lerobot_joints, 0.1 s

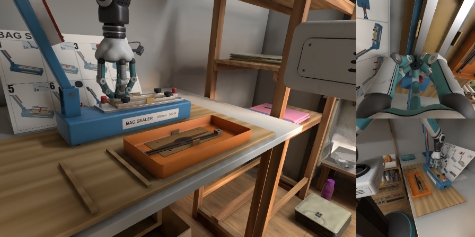R joints -22 47 85 0 47 -120, 627 235 113, 0 0 -100, -79 62 0, 20, tips 0 -18 147, 17 -6 147, 11 14 146, -11 15 147, -19 -5 147. Torso joints 785. Base. Camera 34 494 264, 72 -61 -33, -63 -78 6
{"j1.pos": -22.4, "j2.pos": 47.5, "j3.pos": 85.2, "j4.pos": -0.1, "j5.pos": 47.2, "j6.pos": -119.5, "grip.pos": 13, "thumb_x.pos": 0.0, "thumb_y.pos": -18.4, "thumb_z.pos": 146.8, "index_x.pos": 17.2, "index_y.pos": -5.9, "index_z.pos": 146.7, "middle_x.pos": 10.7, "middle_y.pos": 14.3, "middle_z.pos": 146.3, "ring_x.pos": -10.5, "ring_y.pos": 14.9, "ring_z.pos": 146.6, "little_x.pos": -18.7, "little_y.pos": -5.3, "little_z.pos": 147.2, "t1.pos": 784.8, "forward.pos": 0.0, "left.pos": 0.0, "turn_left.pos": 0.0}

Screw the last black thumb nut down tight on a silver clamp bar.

{"j1.pos": -22.4, "j2.pos": 47.5, "j3.pos": 85.1, "j4.pos": -0.1, "j5.pos": 47.4, "j6.pos": -92.6, "grip.pos": 2, "thumb_x.pos": 0.0, "thumb_y.pos": -4.9, "thumb_z.pos": 139.3, "index_x.pos": 1.1, "index_y.pos": -0.4, "index_z.pos": 136.1, "middle_x.pos": 0.7, "middle_y.pos": 1.2, "middle_z.pos": 136.3, "ring_x.pos": -0.5, "ring_y.pos": 0.4, "ring_z.pos": 136.1, "little_x.pos": 0.4, "little_y.pos": -0.7, "little_z.pos": 135.7, "t1.pos": 784.8, "forward.pos": 0.0, "left.pos": 0.1, "turn_left.pos": 0.0}
